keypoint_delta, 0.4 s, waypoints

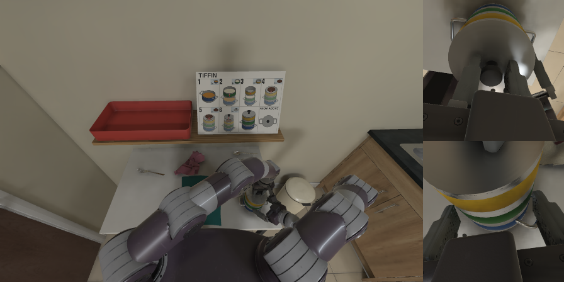R 269 868 315, -53 56 63, 77 1 64, 94. L 241 788 351, 0 100 1, 100 0 2, 33. Base. Head 0 48. Camera 944, 0 74 67, 100 0 0

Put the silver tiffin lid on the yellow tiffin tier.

R498500502501501500501502500 L499508500493501498502500499 B500500500
